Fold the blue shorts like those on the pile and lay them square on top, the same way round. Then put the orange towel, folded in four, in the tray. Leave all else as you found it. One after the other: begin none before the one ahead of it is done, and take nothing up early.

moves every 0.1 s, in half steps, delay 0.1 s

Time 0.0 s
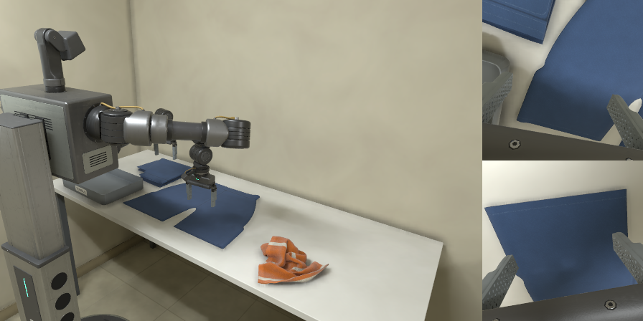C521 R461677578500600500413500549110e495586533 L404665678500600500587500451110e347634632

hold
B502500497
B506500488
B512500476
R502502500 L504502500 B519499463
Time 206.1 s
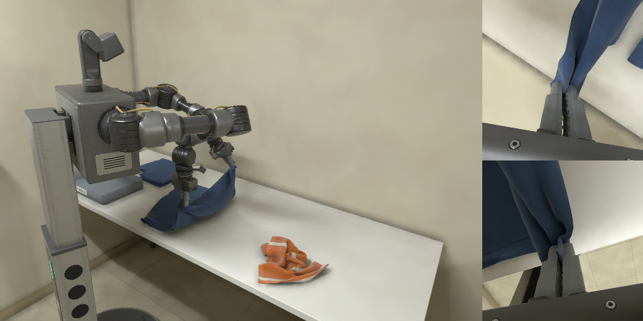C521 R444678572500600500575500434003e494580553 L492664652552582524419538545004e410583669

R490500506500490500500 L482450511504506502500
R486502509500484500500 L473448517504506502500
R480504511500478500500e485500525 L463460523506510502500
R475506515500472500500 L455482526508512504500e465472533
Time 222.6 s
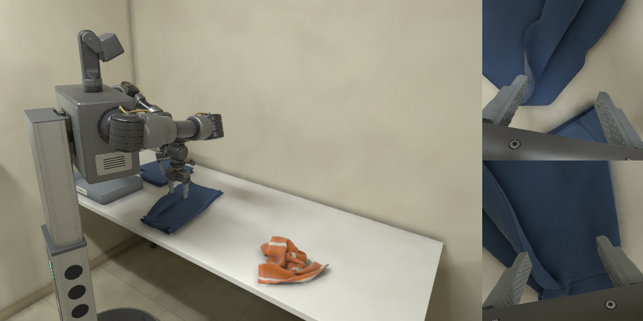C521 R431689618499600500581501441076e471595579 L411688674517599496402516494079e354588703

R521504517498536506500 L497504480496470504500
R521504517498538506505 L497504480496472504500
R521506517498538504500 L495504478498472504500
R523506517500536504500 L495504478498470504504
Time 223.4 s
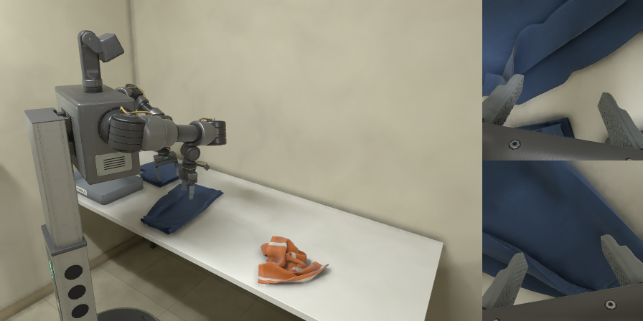C521 R440691625491600501540504408086e473600575 L409690666512599498412510453087e360591701

R521508515500536504500 L495510480496470502500
R519508517500538504500 L495510480498472504500
R519510515500538506500 L495512480498472504500
R519512515498536506505 L499512480498470504504
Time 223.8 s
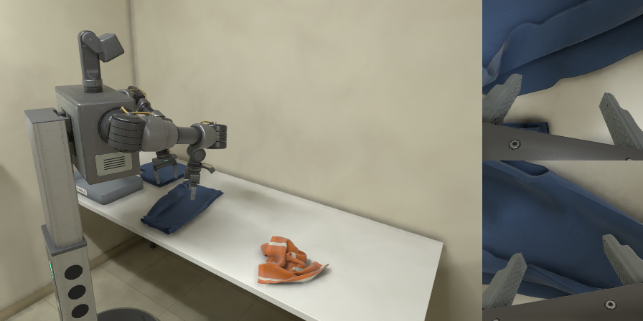C521 R444693628488599502518504402089e474602574 L408692662511599498422507437091e362593700

R519512513498536506500 L497514482498470504500
R515512513500536504500 L497516484498472504500
R515514513500538504500 L497518486498470502500
R513514513500538504505 L498516488498470502504
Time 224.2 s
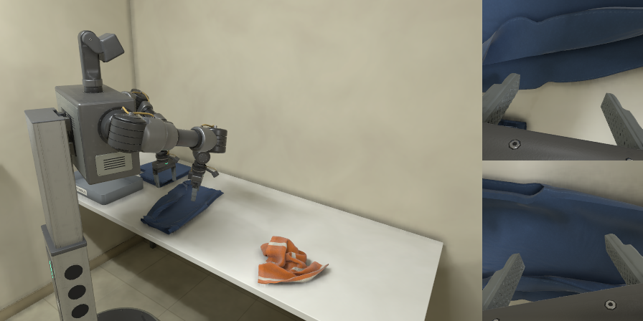C521 R448696631485599505488503401094e474607572 L407695658508600499439504421095e366597698

R514516509498536506500 L498518488496470504500e512512492
R512518508498536506500 L498520490496472504500
R510518508500536506500 L498520494498472504500
R506520506500534504500 L498524496498472502500
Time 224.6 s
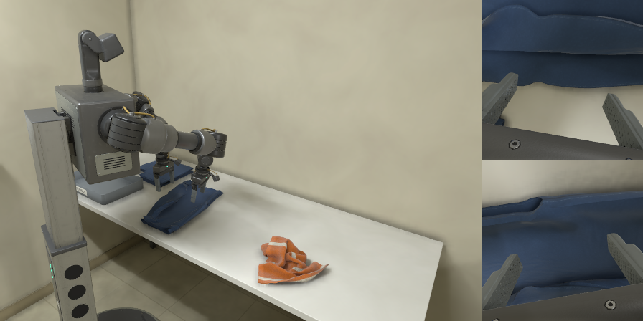C521 R451699633482598508462501407099e473611571 L407699656506600498457501410099e368600697

R506524504500522504500 L498534498498480502500
R502530504502508504503 L500542498500490500503
R500530502504500504500 L500542500500496500500
R500522502 L500534500500496500500
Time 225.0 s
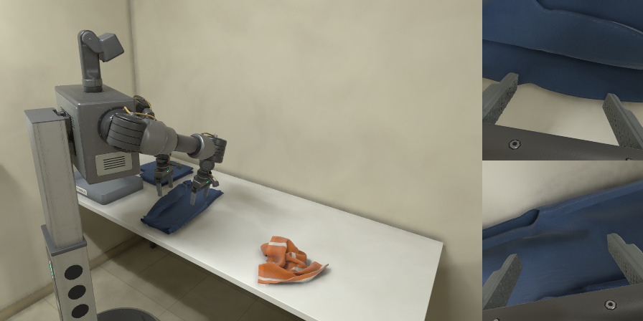C521 R452705634480597511450500413099e472615570 L407706655505600498469500405102e368606695

R500514500 L500520500
R500504500500500502500
hold
hold
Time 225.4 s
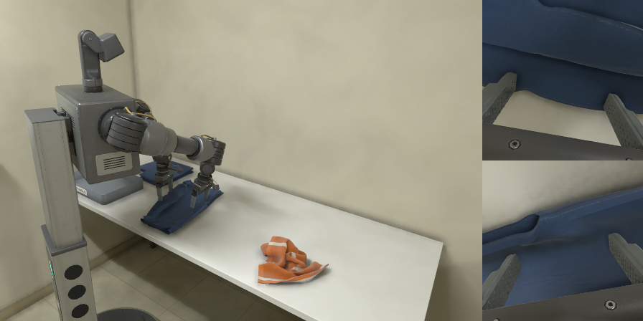C521 R452707634479597512451500413102e471616570 L407710655505600498470500405102e368608695

hold
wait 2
R500502500 L500500500
R500506500 L500504500
R498510500 L500506500
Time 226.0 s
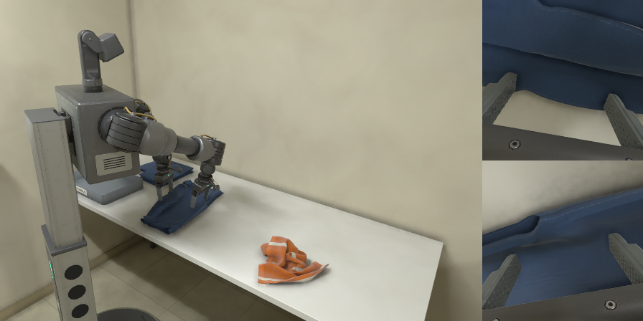C521 R452707634479597512451500413102e471616570 L407710656505600498470500405102e368608695

R498510500 L500508500
R500508500 L500506500
R500506500 L498506500
R500506500 L500508498
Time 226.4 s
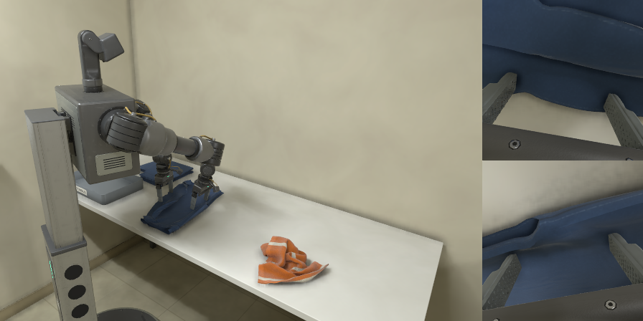C521 R452709634479597512451500413102e470617570 L407711656505600498470500405102e368609695

R500506498 L500508498
R500504498 L500508498
R500504500500500500497 L500508500500500500497
R500502500500500500509 L500508500
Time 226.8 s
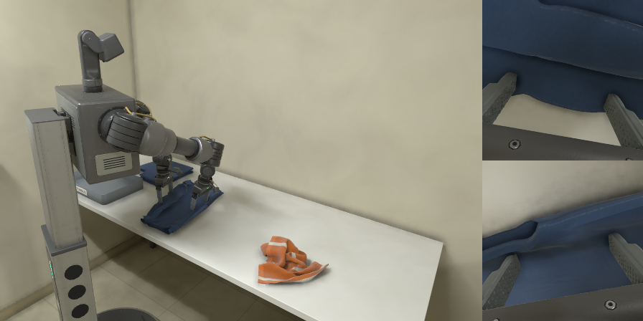C521 R452710634479597512451500413102e470618570 L407713655505600498470500405102e368610694

R500498500 L500500500
R500498500
hold
hold
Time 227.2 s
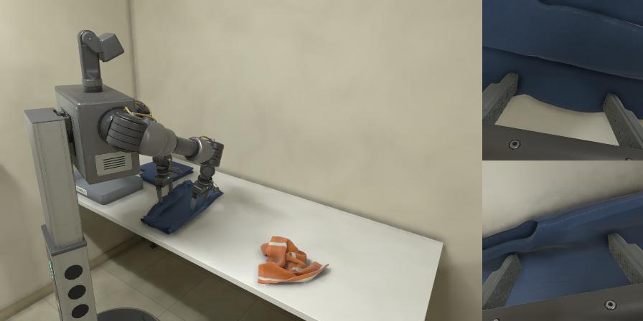C521 R452710634479597512451500413101e470618571 L407713655505600498470500405099e368610694

hold
hold
L500500500500500500503
R500502500
R500504500
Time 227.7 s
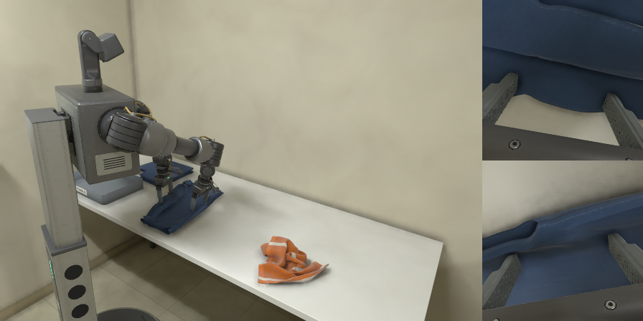C521 R452710634479597512451500413101e470618571 L407713655505600498470500405099e368610694

R500506500 L500500500500500500497
R500506500
R500506500
R500506500
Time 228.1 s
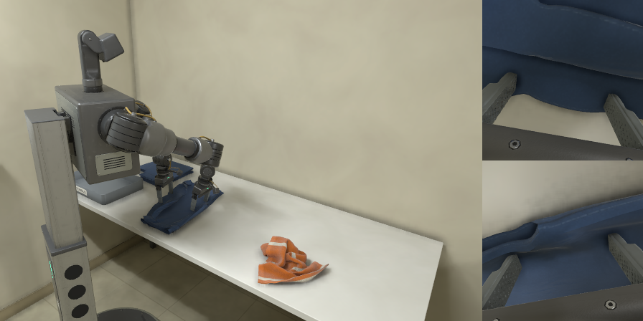C521 R452711634479597512451500413101e469618571 L407713655505600498470500405100e368610694

R500500500
hold
hold
hold
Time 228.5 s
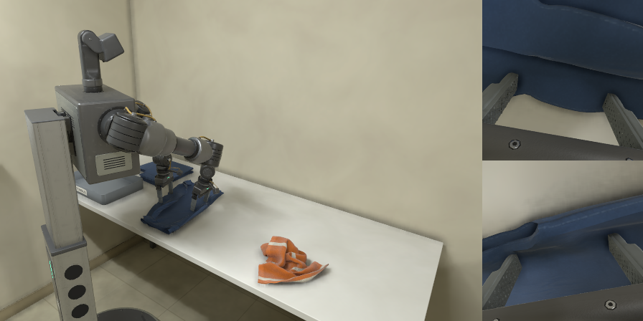C521 R452712634479597512451500413101e469618571 L407713655505600498470500405099e368610694

L500500500500500500503
hold
hold
L500502500
R500500498502500500500 L500504500500500500497
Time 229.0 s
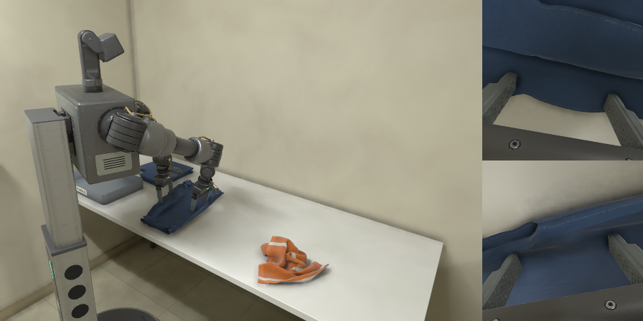C521 R452712634479597512451500413101e469618571 L407713656505600498470500405102e368610694

R502502498
R504502496502500502500
R508500496502500504500
R512500494502500504500
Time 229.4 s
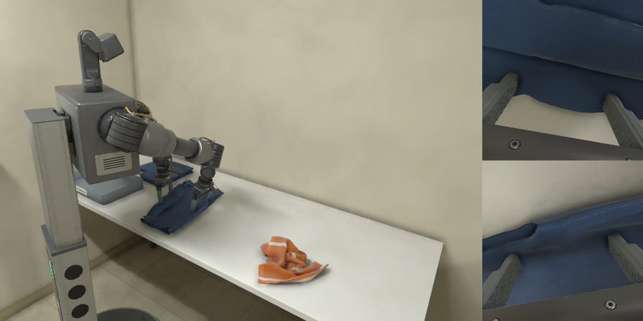C521 R452712634478597513451501413101e470619570 L407713656505600498470500405099e368610694

R514500493502500504500
R514500493
R514500493502500502500 L498504500500500500503
R512500494
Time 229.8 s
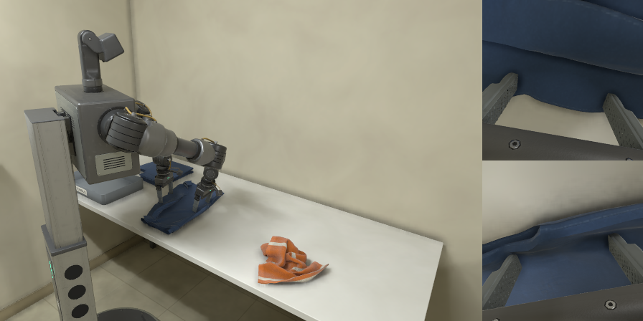C521 R455712632476596514451500413101e472619567 L407713656505600498470500405099e368610694

R508500496
L500504500500500500497
hold
hold
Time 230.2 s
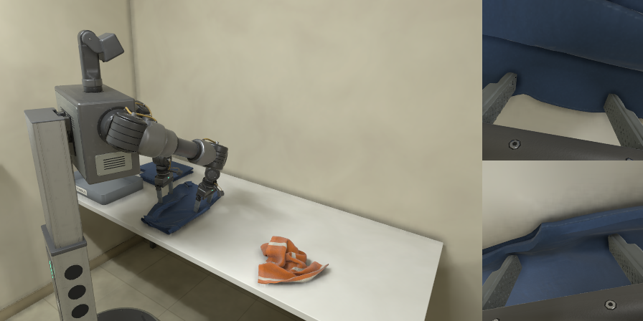C521 R456711632475596515451501413101e474619566 L407713656505600498470500405101e368610694

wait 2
R502502500
R504502498500500502500
R508500496 L500504500500500500503
R510500494
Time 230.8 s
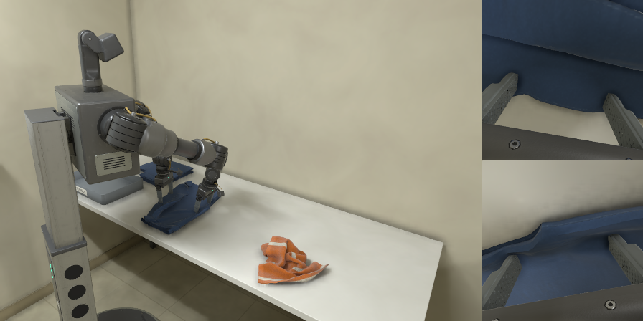C521 R457712631475596515451501413101e474619566 L407713656505600498470500405099e368610694

R512500494
R510502494500500502500
R508500494
R506500496 L500504500500500500497
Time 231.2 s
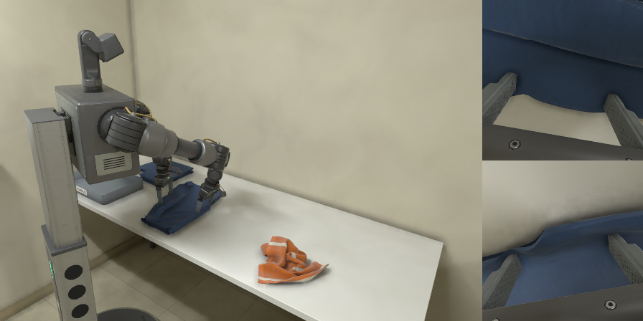C521 R459712630474595515451500413101e475619565 L407713656505600498470500405102e368610694

hold
hold
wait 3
R502502500
R504502498 L498504500500500500503
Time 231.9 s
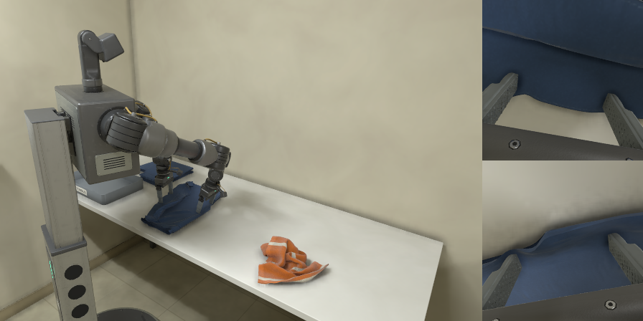C521 R459711630474595515451500413101e475619565 L407713655505600498470500405099e368610694

R506502496
R508502494
R510502494 L500504500500500500497
R510500494
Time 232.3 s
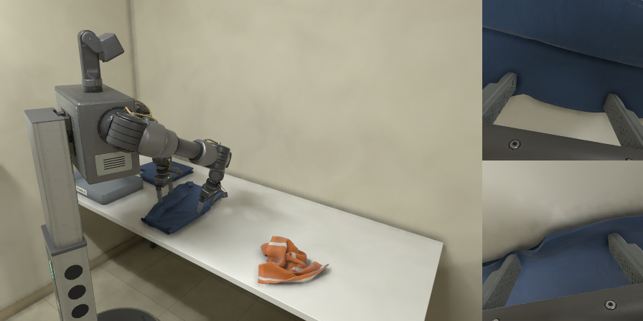C521 R460712629474595515451500413101e476619564 L407713655505600498470500405102e367610694

R510500496
R508500496
hold
hold
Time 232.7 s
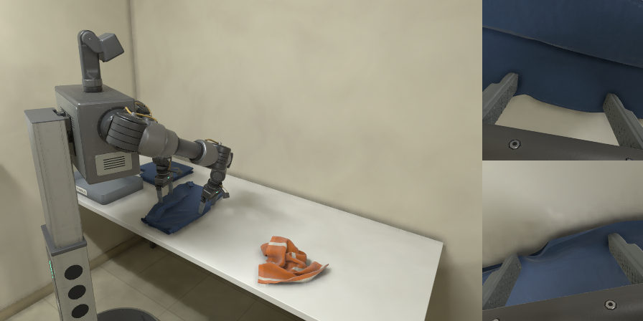C521 R462712628473595515451500413101e477619563 L407713655505600498470500405099e367610694

L500504500500500500503
hold
hold
hold
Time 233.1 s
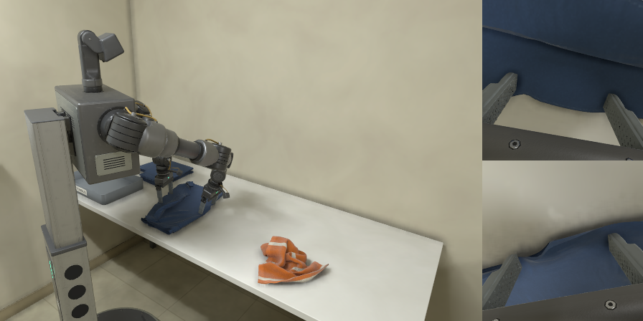C521 R462712628474595515451500413101e477619563 L407713655505600498470500405102e367610694

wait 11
R500496502
R498490502500500498500
R494486504500500496500
R490486506498500496500
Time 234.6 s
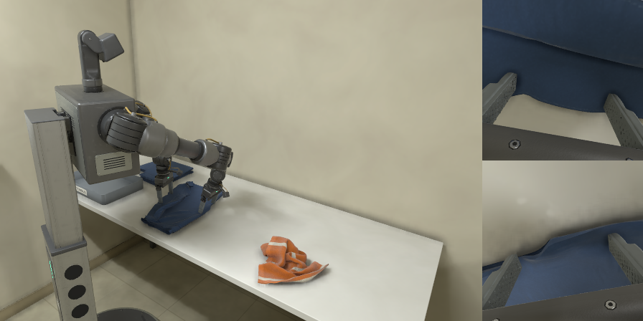C521 R462710628474595515451501413101e477618563 L407713655505600498470500405102e368610694

R482490509496500494500 L498504500500500500497
R475494513494500492500
R473498515494500490500
R475500515494500492500
